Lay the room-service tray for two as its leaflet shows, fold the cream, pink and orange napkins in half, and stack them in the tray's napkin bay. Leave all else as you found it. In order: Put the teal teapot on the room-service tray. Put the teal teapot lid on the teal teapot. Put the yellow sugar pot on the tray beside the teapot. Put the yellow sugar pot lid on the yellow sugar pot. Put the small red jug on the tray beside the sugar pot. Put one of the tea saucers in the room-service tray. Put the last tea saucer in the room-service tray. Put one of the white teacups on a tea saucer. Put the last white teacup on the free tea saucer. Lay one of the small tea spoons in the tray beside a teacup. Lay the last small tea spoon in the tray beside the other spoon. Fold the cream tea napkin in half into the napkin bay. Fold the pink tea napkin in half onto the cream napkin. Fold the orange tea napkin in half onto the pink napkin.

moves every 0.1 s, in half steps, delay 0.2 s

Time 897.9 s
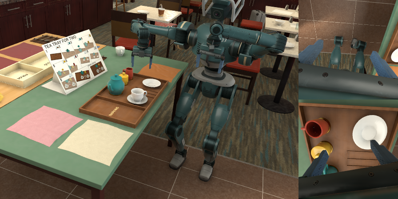C529 R503670661500600504600500493098e494626732 L591638588500600500413501549110e664593580

R471502592498490500500
R469502592496490499500e562522586
R470500590496490499500e566526580
R470500590496490499500
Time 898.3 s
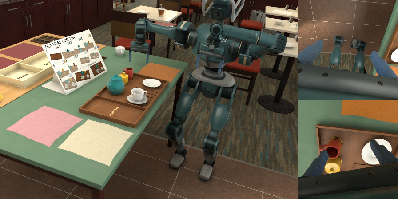C529 R497670681500600501600500501098e506630754 L591638588500600500413501549110e664593580

R472502590496492499500e571502563
R471502592496492501500e576484560
R469500592496490501500e575484554
R469500592496490499500e565484542
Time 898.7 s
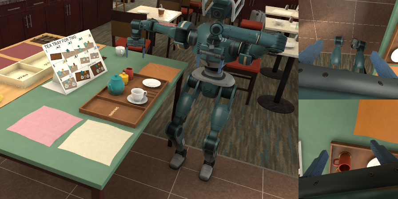C529 R491670699501600498600499506098e517632766 L591638588500600499413501549110e664593580

R466502589496490499500e559482532
R466502589496492501500
R466502589496492501500
R466504589498492500500
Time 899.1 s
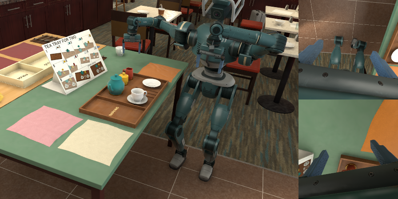C529 R483670721501600494599500514098e535628777 L591638588500600499413501549110e664593580

R466504589498492500500
R468504589496492499500e515508505
R468504589496492499500e509506504
R466504589498492500500e502502500
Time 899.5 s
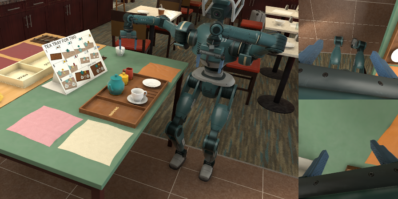C529 R475671741502600491598499520098e540628779 L591638588500600499413501549110e664593580

R466502589498492500500e492498498
R464504587496492499500e485498495
R464504587498492502500e480498490
R467504585498492502500e473496491
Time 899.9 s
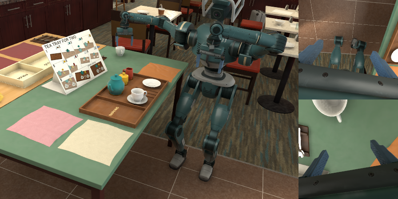C529 R468672761504599488597499526098e539628778 L591638588500600499413501549110e664593580

R471502574498494500500e470496488
R476502560498494500500
R481502543
R489502526
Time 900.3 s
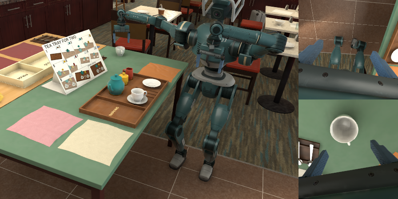C529 R462672776505599486595499530098e534628776 L591638588500600499413501549110e664593580

R494500511
hold
R500500500500498500500
R500500500
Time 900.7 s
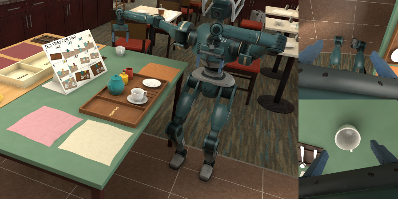C529 R460673781505599486595500531098e530627774 L591638588500600499413501549110e664593580

hold
hold
R500506498
R500516498
R501528496
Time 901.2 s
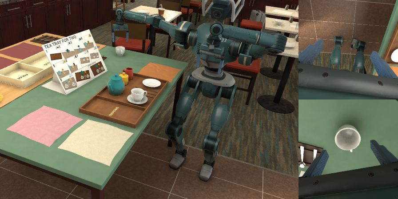C529 R460673781505599486595500532098e530627774 L591638588500600499413501549110e664593580

R503536495
R503544495
R503548495
R503550496
